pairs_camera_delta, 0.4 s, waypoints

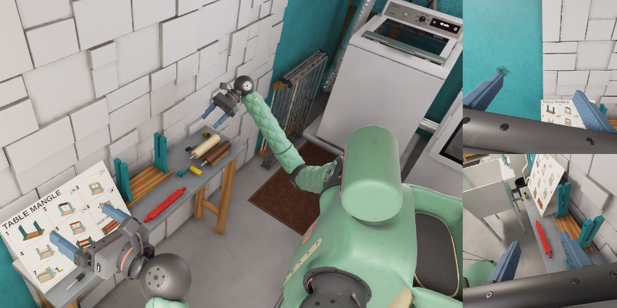R -89 -139 1539, -68 72 -10, -68 -58 44, 63. L -286 135 713, -84 -39 39, 52 -31 80, 110. Base. Camera 2090, 11 -73 -67

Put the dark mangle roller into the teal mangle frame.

R: position x=+8 y=+42 z=+161 rotation rx=+9.9 ry=+4.6 rz=-10.6 | L: position x=+0 y=-1 z=+0 rotation rx=+0.0 ry=-0.1 rz=+0.0 | base forward=+0 left=+0 turn_left=+0.0
